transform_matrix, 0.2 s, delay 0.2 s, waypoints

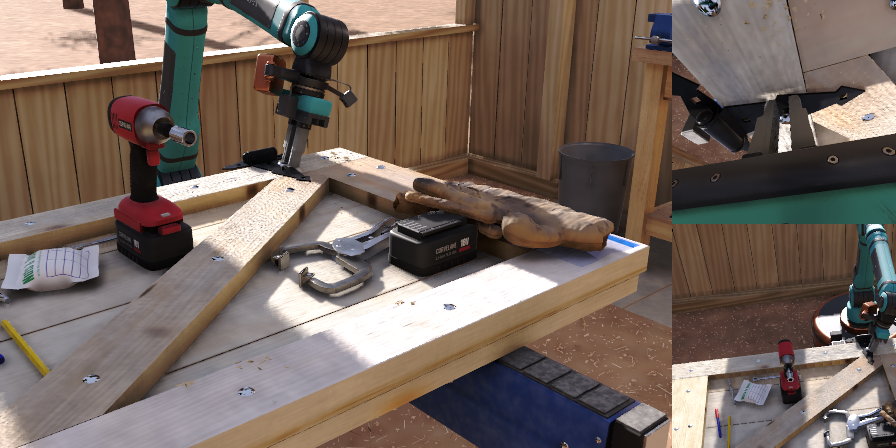R 818 -117 900, -2 -31 -95, 100 -6 0, 13. Camera 1966 -898 1292, -74 57 -35, 61 79 -2
matrix: 0.054 0.998 -0.018 0.818 0.950 -0.057 -0.308 -0.117 -0.308 0.000 -0.951 0.900; gripper: 0.013

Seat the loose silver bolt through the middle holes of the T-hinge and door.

matrix: 0.057 0.998 -0.007 0.817 0.984 -0.058 -0.169 -0.118 -0.169 0.002 -0.986 0.900; gripper: 0.027
